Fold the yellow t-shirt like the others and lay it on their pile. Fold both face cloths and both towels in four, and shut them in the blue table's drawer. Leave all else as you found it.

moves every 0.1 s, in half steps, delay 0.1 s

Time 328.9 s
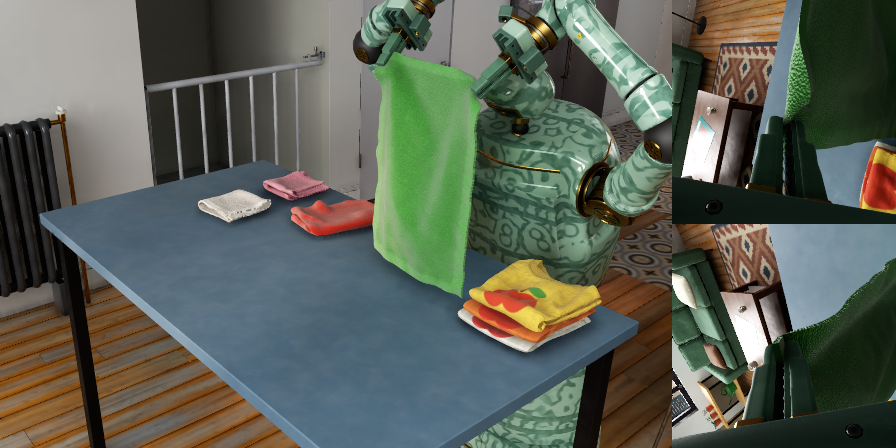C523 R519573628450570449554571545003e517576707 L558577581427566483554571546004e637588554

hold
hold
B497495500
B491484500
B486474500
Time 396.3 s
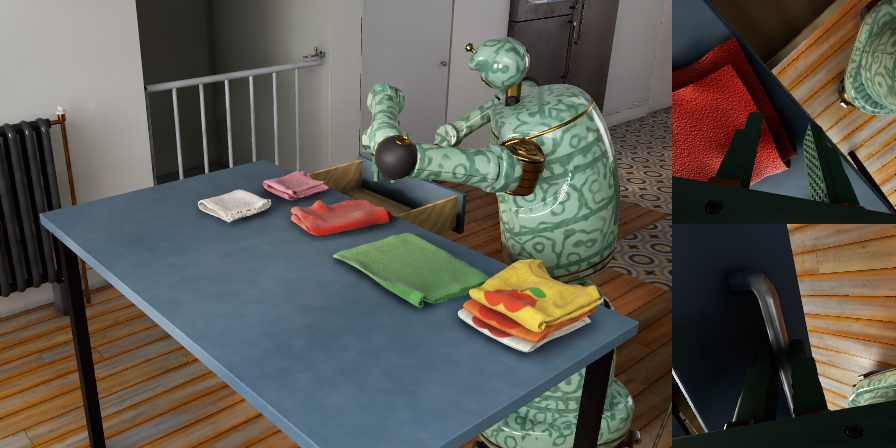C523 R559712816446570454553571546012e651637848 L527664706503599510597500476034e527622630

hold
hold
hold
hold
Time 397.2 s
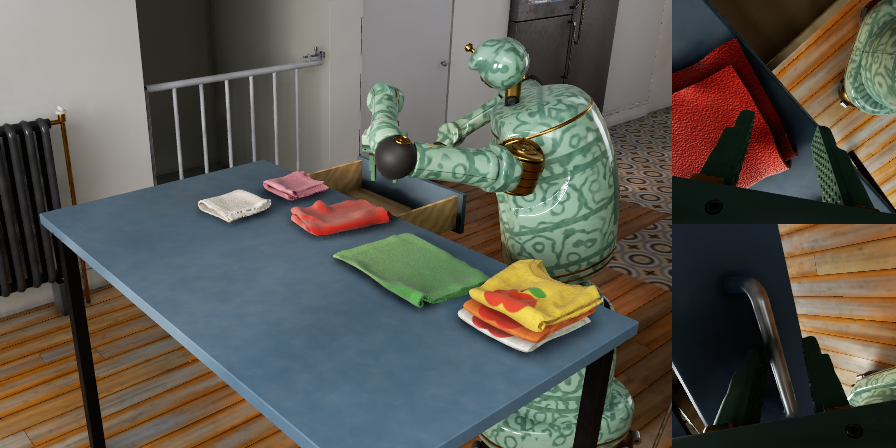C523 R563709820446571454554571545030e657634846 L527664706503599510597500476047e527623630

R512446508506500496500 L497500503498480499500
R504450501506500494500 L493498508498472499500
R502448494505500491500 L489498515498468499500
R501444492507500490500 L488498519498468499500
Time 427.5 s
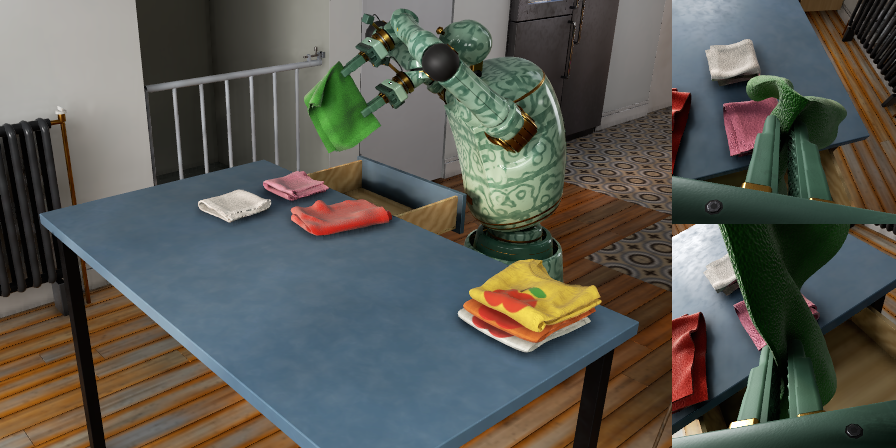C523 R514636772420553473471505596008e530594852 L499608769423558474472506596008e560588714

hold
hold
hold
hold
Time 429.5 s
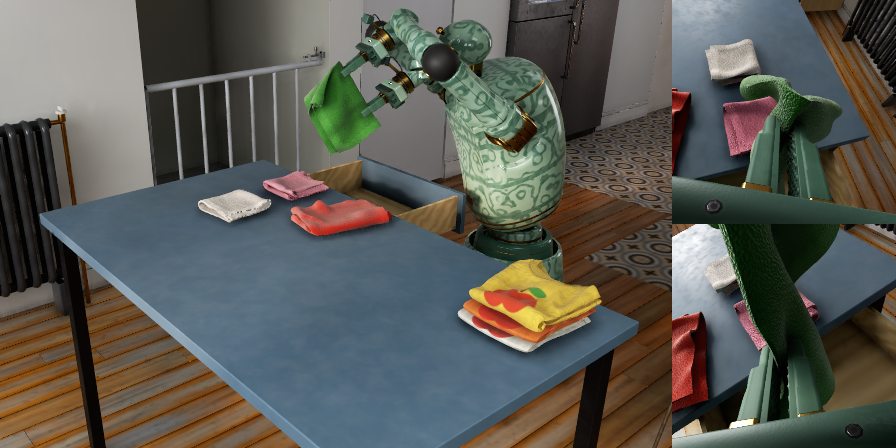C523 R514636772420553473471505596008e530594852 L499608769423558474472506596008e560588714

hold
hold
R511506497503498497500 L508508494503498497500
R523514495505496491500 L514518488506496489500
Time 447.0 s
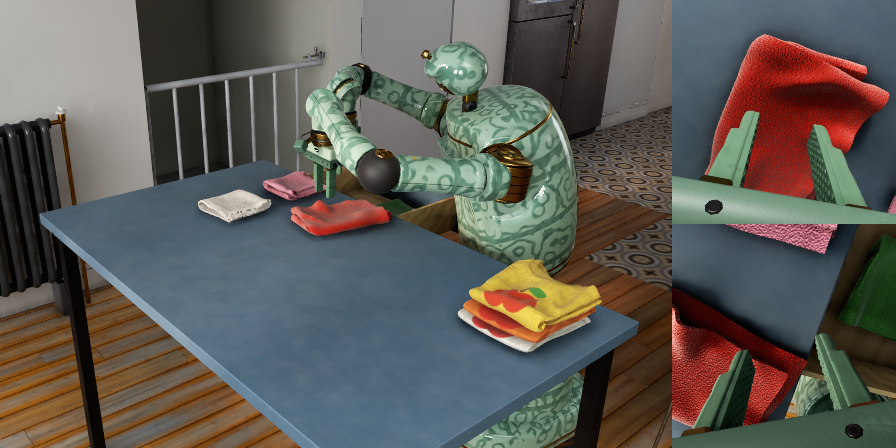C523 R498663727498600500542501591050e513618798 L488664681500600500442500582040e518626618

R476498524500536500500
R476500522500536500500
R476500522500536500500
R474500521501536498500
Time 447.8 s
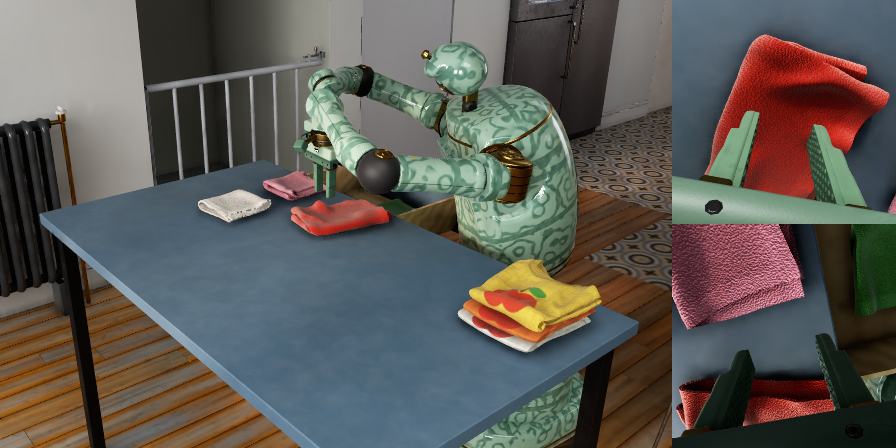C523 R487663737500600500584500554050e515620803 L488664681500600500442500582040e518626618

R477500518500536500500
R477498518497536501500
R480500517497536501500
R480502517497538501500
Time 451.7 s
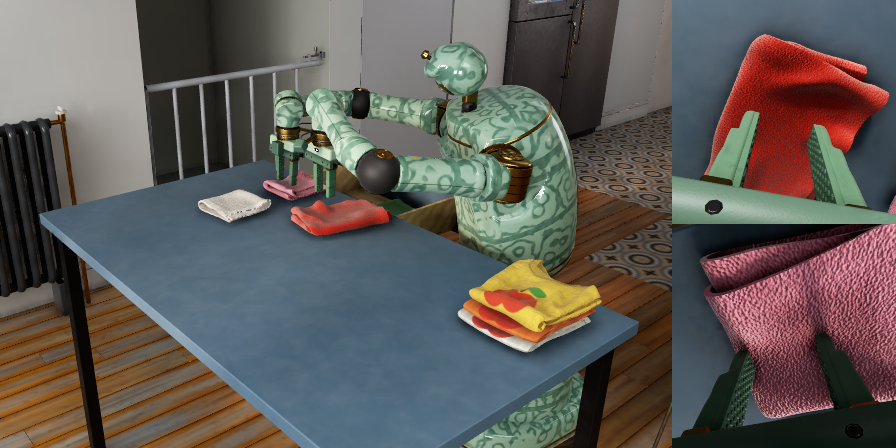C523 R460682753495600495564500423050e514637806 L488664681500600500442500582040e518626618

R502504501
hold
hold
R506504496500500500490
R509504492500500500490
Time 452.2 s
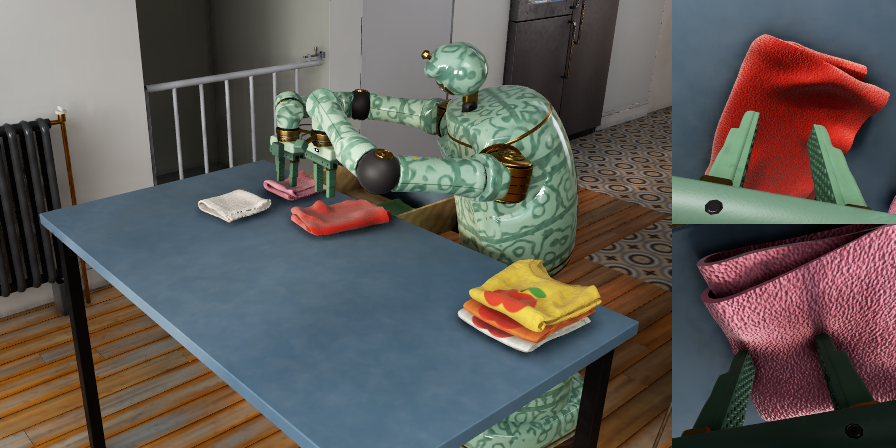C523 R460682752495600495564500423040e514638806 L488664681500600500442500582040e518626618

R506504494500500500496
hold
hold
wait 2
R506504494500500500490
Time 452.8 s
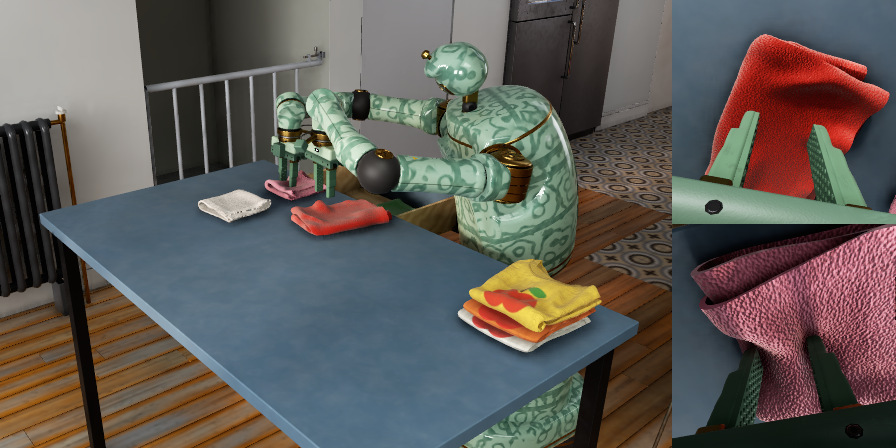C523 R461683752494600495564500423037e514639806 L488664681500600500442500582040e518626618

R509504490500500500490
R509504492500500500496
hold
hold
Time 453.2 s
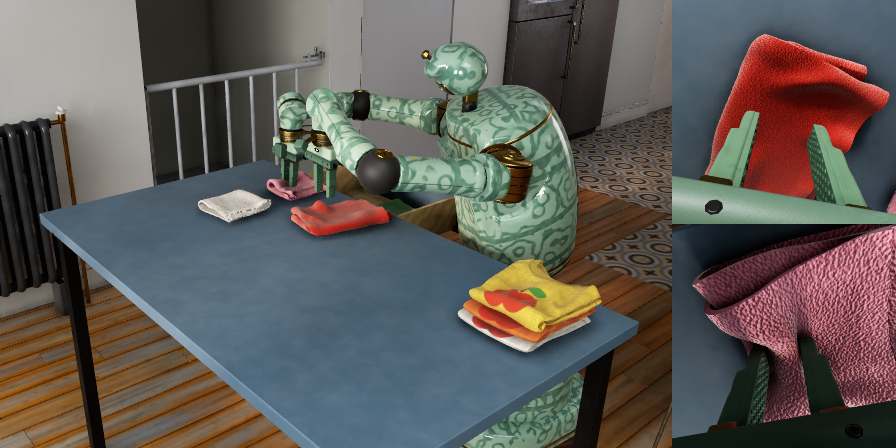C523 R462682750494600495564500423025e514639806 L488664681500600500442500582040e518626618

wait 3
R507504492501498498490
R513504487501498498490
R510504489500500500490
R506506496500500500491
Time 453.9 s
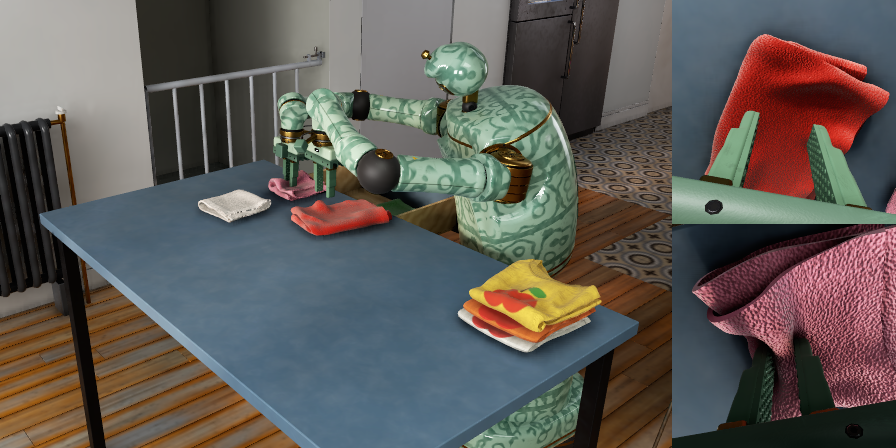C523 R463682749494600495565500424018e514639805 L488664681500600500442500582040e518626618

R504506499501500498491
R503506499501500498492
R503506499501500498492
R503506499500500500493
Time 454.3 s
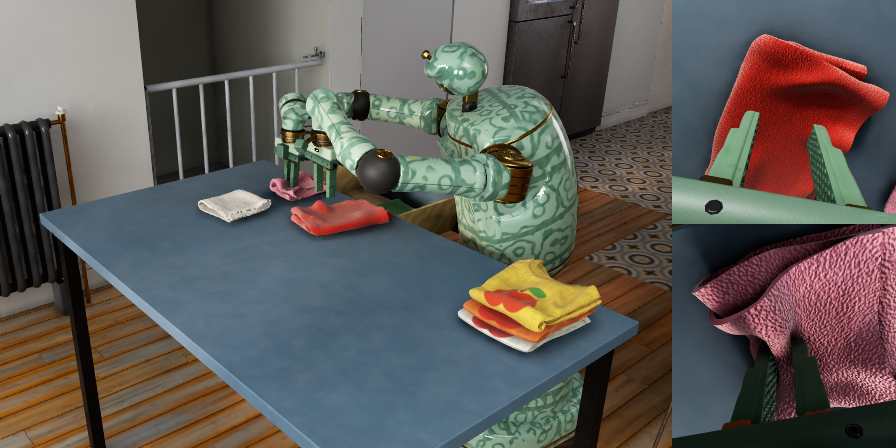C523 R463682749494600495564500423014e514639805 L488664681500600500442500582040e518626618

hold
hold
R504492499
R506478496
R506458494
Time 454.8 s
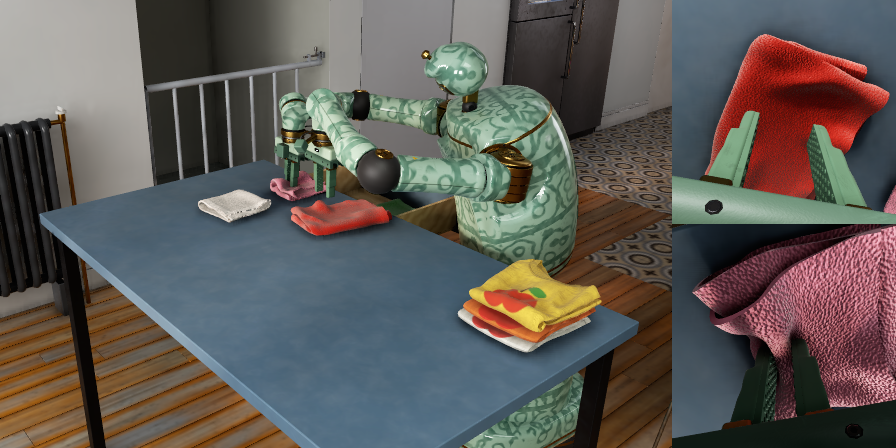C523 R464682749494600495564500423014e514638805 L488664681500600500442500582040e518626618

R508442494
R509436497
R509436497
R511438497
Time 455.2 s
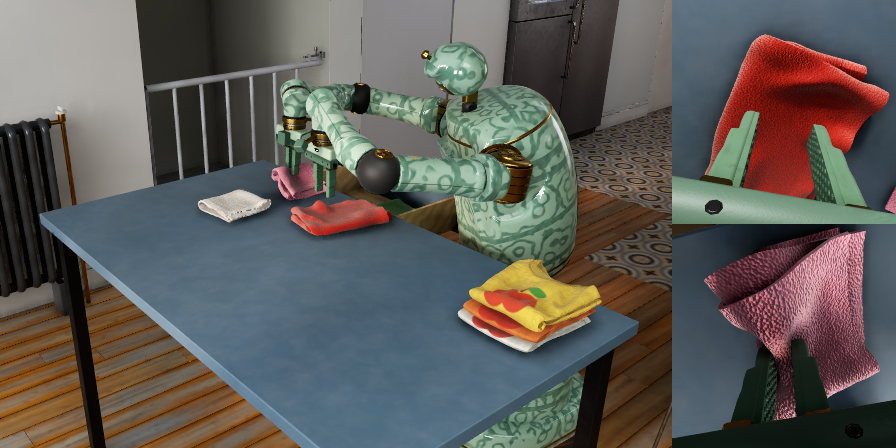C523 R465671747494600495564500423014e513632804 L488664681500600500442500582040e518626618

R515438500
R518438502
R518440504
R514452502
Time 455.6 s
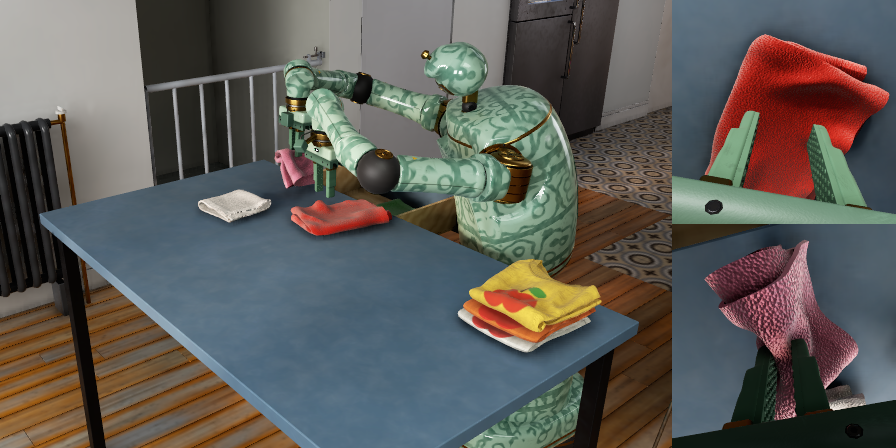C523 R468656747494600495564500423014e515622804 L488664681500600500442500582040e518626618

R510464503
R506480502
hold
hold
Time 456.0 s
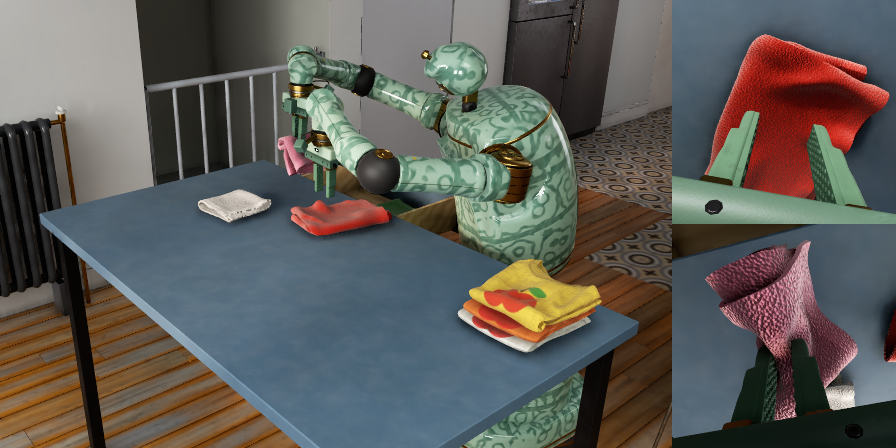C523 R470650748494600495564500424014e516619804 L488664681500600500442500582040e518626618

hold
hold
hold
hold
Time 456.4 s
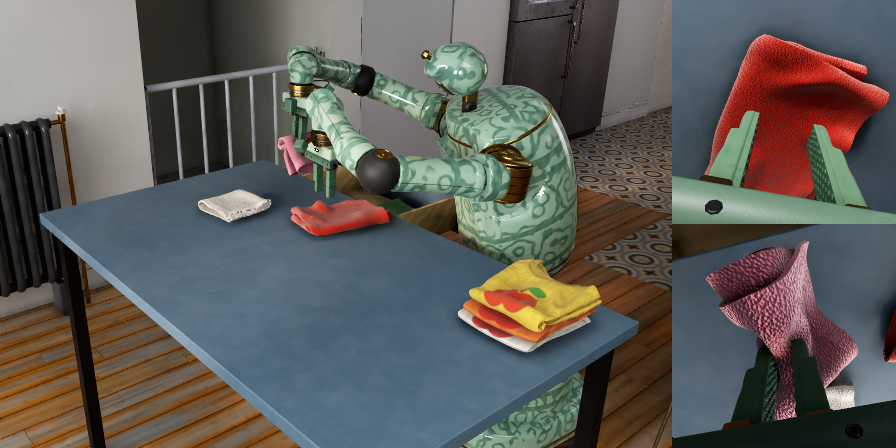C523 R470650748494600495564500424014e516619804 L488664681500600500442500582040e518626618

hold
hold
hold
R513500513501500498500
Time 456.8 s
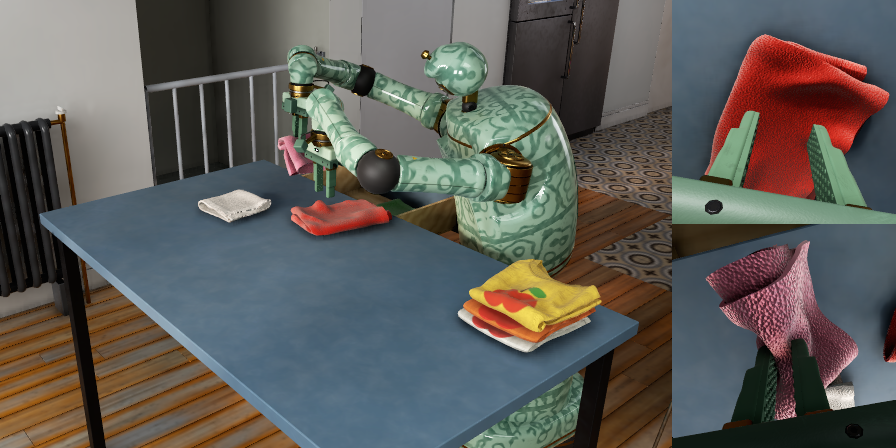C523 R470650748494600495564500424014e516619804 L488664681500600500442500582040e518626618

R525500527499500497500
R538500544497500497500
R548500553496500494500
R551502558496500492500
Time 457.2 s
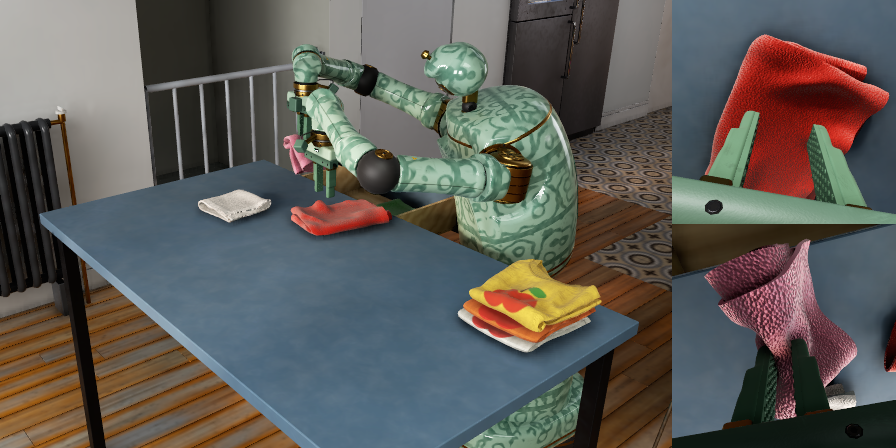C523 R474650753496600494564498423014e519620810 L488664681500600500442500582040e518626618

R552504559496500492500
R552506559494500492500
R552506559494500492500
R553510557496500492500
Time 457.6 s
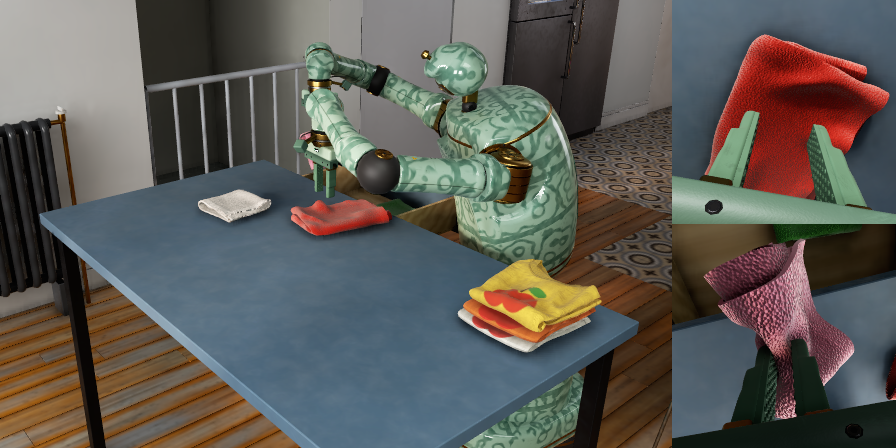C523 R487652768501599490564492424013e533624824 L488664681500600500442500582040e518626618

R556510556495500490500
R554512555495498490500
R554516555494498492500
R554520553494500492500
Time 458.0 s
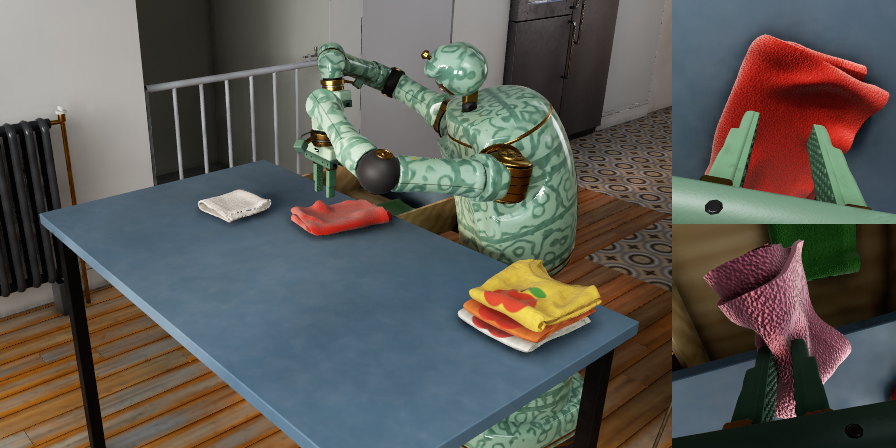C523 R498655780506599487564486425013e546628833 L488664681500600500442500582040e518626618

R552526553493500489500
R551532550493500489500
R550536546492500491500
R549540543494498492500
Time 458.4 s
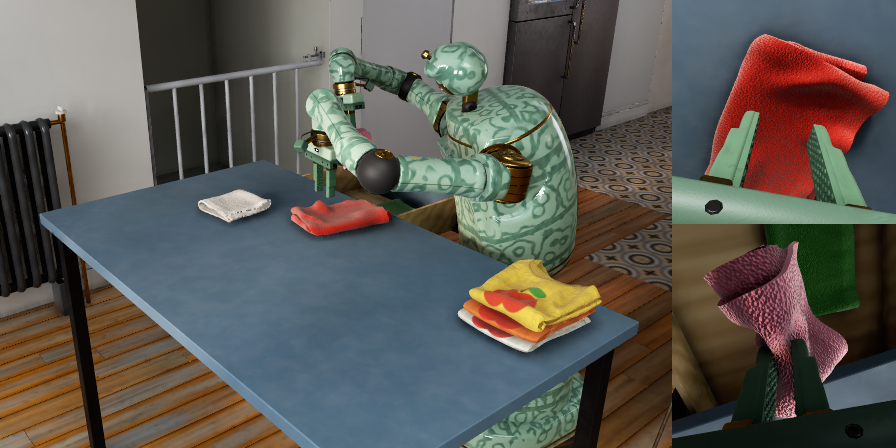C523 R509661791512597482563478425013e560634839 L488664681500600500442500582040e518626618

R545546542495498490500
R538554538493500489500
R532560531492500491500
R526566525494500494500
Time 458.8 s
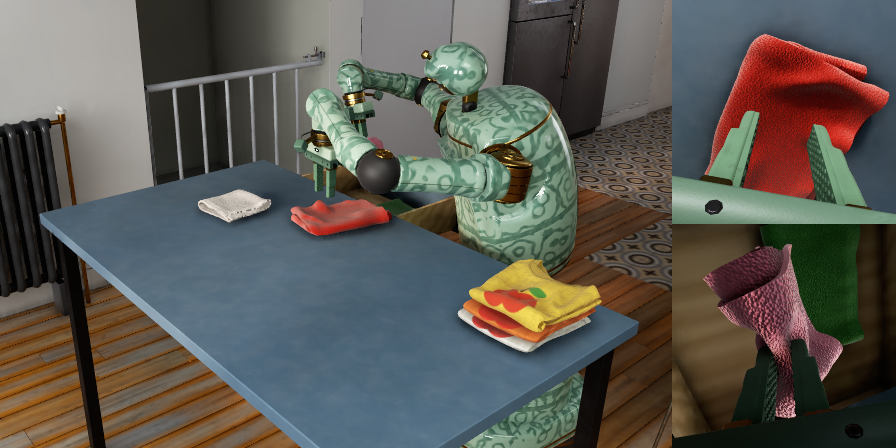C523 R517670799518596478562471427013e570637841 L488664681500600500442500582040e518626618

R521570519495500496500
R516572516495500496500
R512572516495500496500
R498570520
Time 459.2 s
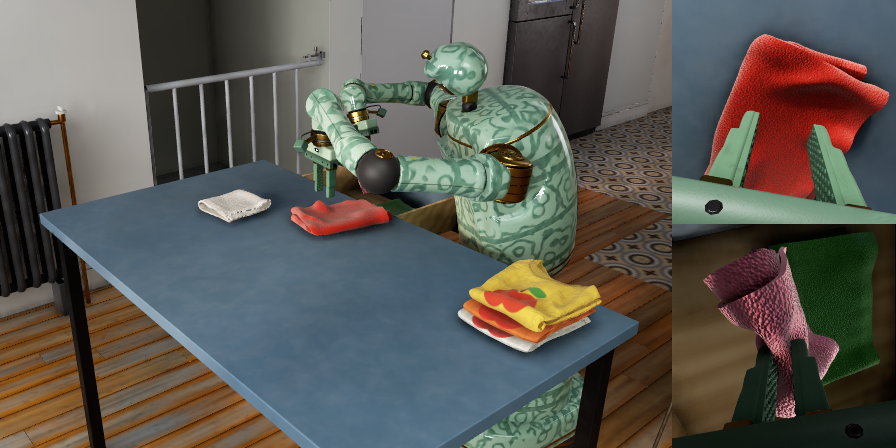C523 R522688804523594473560465429013e578639842 L488664681500600500442500582040e518626618

R485568527501500503500
R474564534508500507500
R469558538515500511500
R472546533515500513500
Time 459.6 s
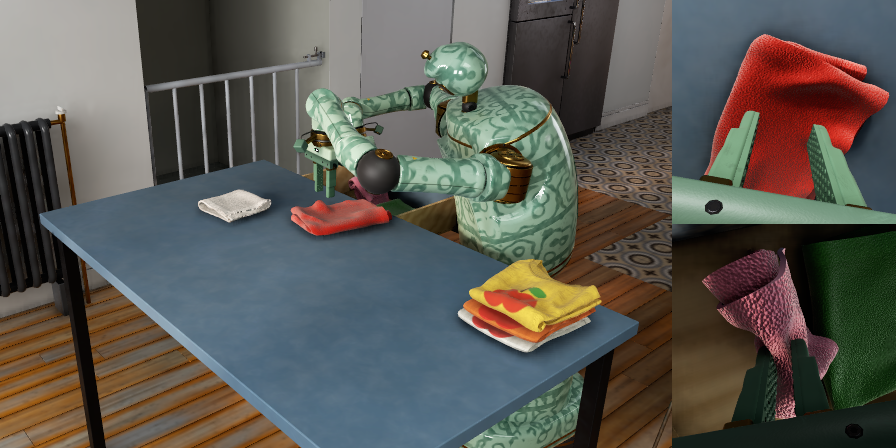C523 R518702810521595476561468428013e575639842 L488664681500600500442500582040e518626618

R480532523513500513500
R489516513
hold
hold
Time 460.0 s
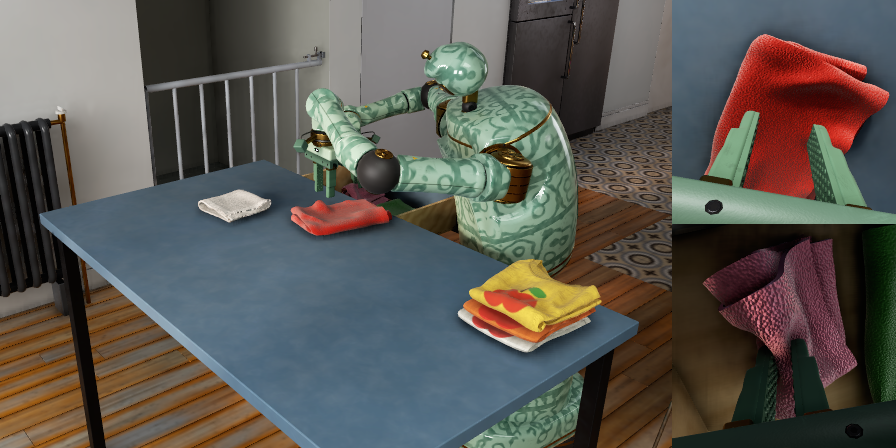C523 R514709814515597482563477426013e575640842 L488664681500600500442500582040e518626618

hold
hold
R496512507510500507500
R492526512518500514500
R493530508520500517500
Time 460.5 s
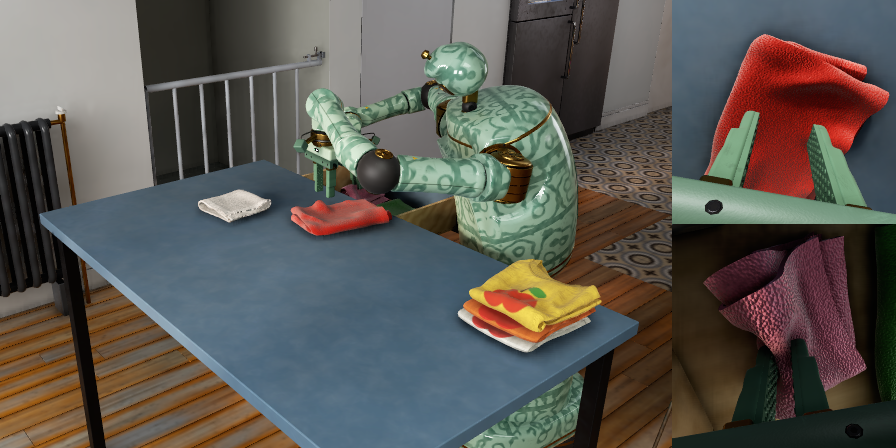C523 R513711816510599489564485424013e575640842 L488664681500600500442500582040e518626618

R496526505518500516500
R497520503515500513500
R500514500510500509500
hold
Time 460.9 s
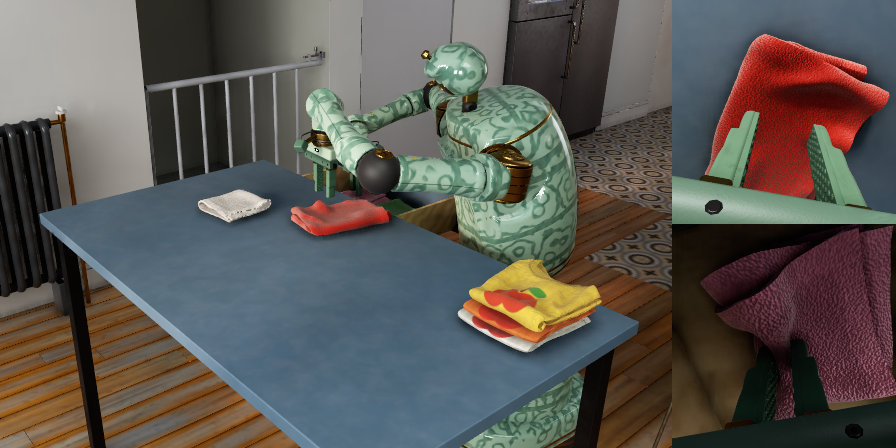C523 R512716816501600499564498424013e576640842 L488664681500600500442500582040e518626618

R502502501
hold
hold
R496500505502500501519
R495500509
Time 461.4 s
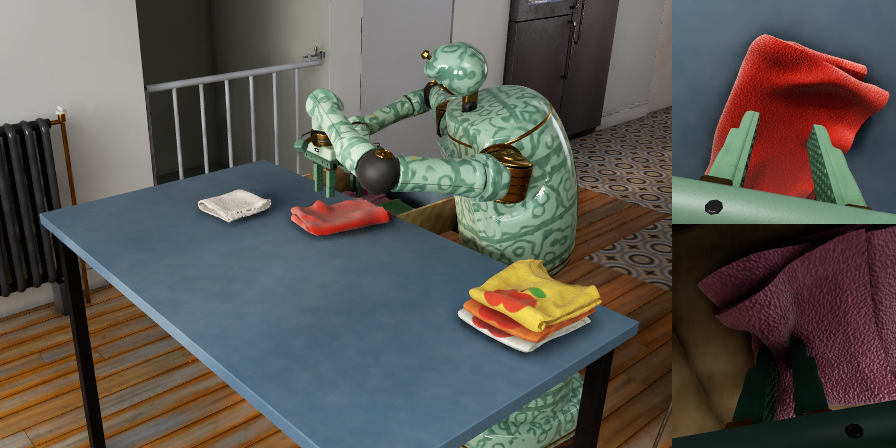C523 R512716816500600499564500424013e576640842 L488664681500600500442500582040e518626618

hold
hold
hold
R500500500
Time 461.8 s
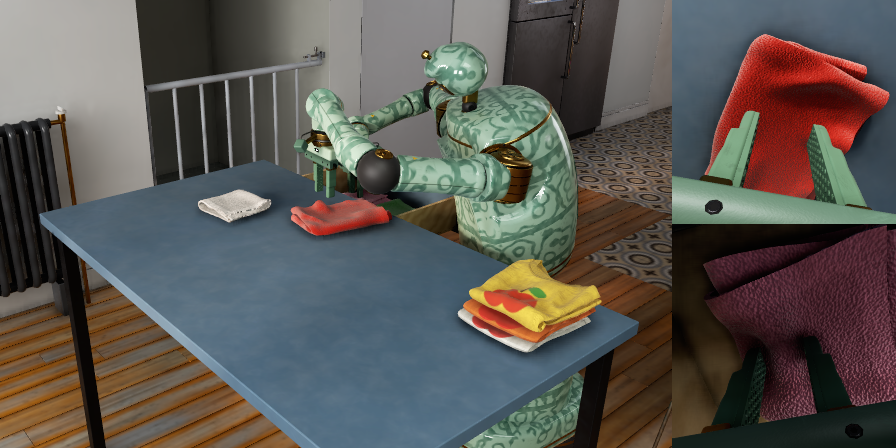C523 R511717817500600500564500424032e576640842 L488664681500600500442500582040e518626618

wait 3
R497498503500500500520
R493496508
hold
hold
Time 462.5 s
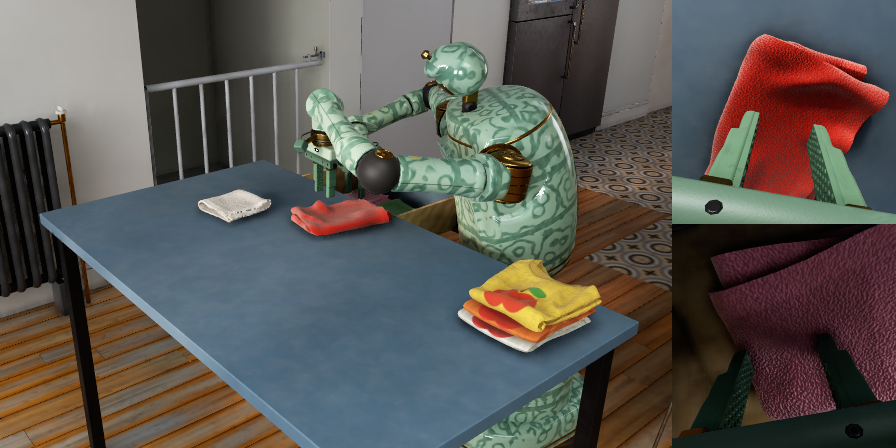C523 R510716818500600500564500423052e576640842 L488664681500600500442500582040e518626618

hold
hold
hold
R500482500
R500462500
